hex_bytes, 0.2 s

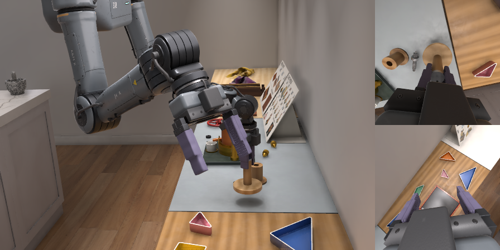R 45 282 688, 34 84 -42, -78 0 -63, 94. L 180 603 1406, 1 100 0, -59 0 -81, 30. Base. Camera 758, -2 30 95, 100 5 0

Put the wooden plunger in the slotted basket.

8008008008008008000007516E361A8018047C6FF4800800800
